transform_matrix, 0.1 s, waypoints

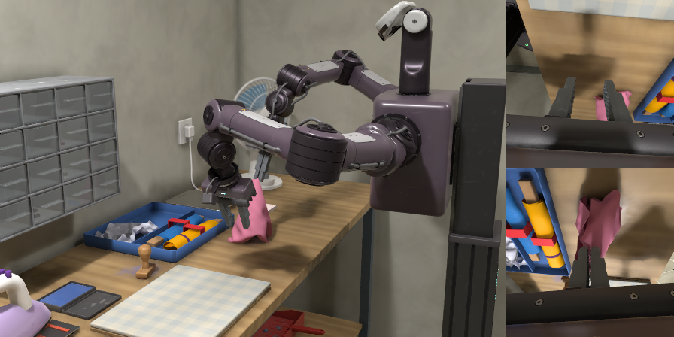R 455 16 996, 17 31 -93, -98 2 -17, 2. L 397 282 958, -3 -42 -91, 100 -5 0, 34. Base. Camera -156 1450 1405, 39 -89 -24, -92 -40 -1
right matrix: 0.031 -0.985 0.171 0.455 -0.950 0.025 0.312 0.016 -0.312 -0.172 -0.934 0.996; gripper: 0.002
left matrix: 0.047 0.999 -0.025 0.397 0.904 -0.053 -0.424 0.282 -0.425 -0.003 -0.905 0.958; gripper: 0.034
base: 0.000 0.000 0.000

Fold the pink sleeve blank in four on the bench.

right matrix: 0.031 -0.985 0.169 0.425 -0.949 0.024 0.313 0.035 -0.313 -0.171 -0.934 0.956; gripper: 0.001
left matrix: 0.048 0.999 -0.024 0.396 0.911 -0.053 -0.410 0.282 -0.411 -0.002 -0.912 0.959
base: 0.001 0.000 0.000
